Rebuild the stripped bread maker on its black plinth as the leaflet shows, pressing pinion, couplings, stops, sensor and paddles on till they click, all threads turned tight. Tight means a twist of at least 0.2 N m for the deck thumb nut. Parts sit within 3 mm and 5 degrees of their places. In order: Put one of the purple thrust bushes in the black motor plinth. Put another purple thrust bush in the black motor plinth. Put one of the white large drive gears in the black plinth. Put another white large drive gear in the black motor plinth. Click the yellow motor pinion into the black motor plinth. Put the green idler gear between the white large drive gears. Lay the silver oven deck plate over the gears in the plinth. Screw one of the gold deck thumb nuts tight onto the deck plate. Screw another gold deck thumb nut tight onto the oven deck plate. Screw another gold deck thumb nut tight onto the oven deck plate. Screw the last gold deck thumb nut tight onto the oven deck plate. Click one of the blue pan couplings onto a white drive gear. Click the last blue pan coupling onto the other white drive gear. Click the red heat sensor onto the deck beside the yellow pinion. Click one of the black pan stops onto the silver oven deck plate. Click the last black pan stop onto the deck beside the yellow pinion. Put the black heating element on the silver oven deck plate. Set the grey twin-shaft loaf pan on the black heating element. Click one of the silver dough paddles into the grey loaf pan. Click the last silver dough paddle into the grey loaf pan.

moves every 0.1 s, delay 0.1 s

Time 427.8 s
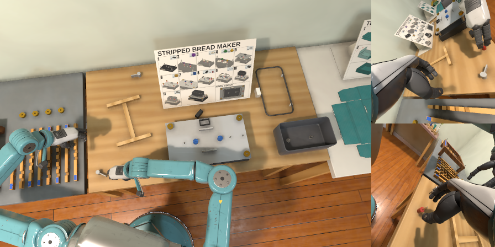C572 R432778287500600500400500510037t515520625i524571626m507572625e527723276 L383759320500600500422500438035t515478624i524428625m506428625e324723248

Rt500503500 L491500502
Ri500498500m500498500
Rt500507499i500496499m500497499
Rt500501500i500499500m500499500
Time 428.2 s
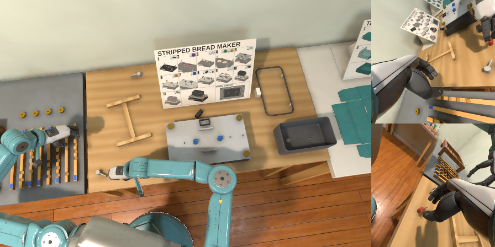C572 R432778287500600500400500510030t515523625i524569626m507569625e527723276 L380759321500600500425500434035t515478624i524428625m506428625e324723247

Rt500501500
R500506500i500502500
R500514500i500501500
R500521500
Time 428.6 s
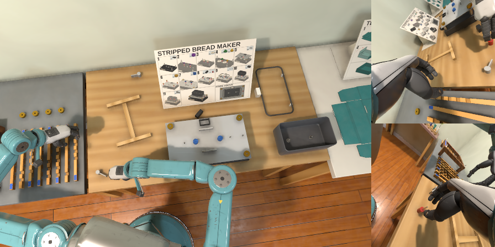C572 R432780287500600500400500510028t515525624i524568625m507568625e527724276 L380759321500600500424500435035t515478624i524428625m506428625e324723247

R500524500
R501520500
R500512500
R500506501
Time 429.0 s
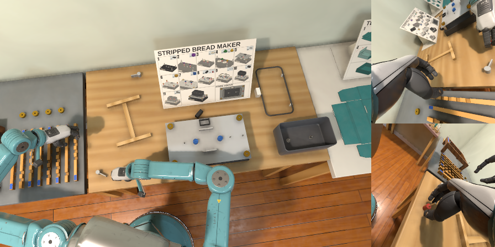C572 R432789287500600500400500510028t515525624i524568625m507568625e526729276 L380759321500600500424500435035t515478624i524428625m506428625e324723247

hold
hold
hold
Rt500505500i500496500m500495500
Ri500495500
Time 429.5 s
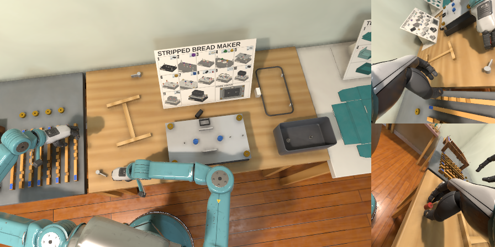C572 R432790287500600500400500510026t515526625i524568625m507567625e526730276 L380759321500600500424500435035t515478624i524428625m506428625e324723247

Rt500505500i500495500m500495500
Rt500505500i500495500m500495500
Rt500505500i500495500m500495500
Rt500505500i500495500m500494500
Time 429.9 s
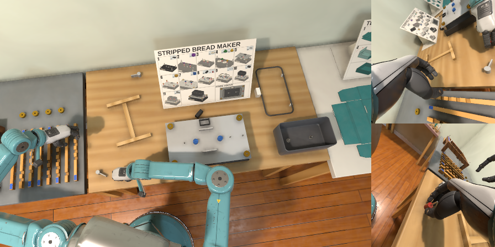C572 R432790287500600500400500510013t515533625i524561626m507560626e526730276 L380759321500600500424500435035t515478624i524428625m506428625e324723247

Rt500505500i500494500m500494500
Rt500500499i500499500m500494500
Rt500505499i500497499m500498499
Rt501513496i499494498m499496497
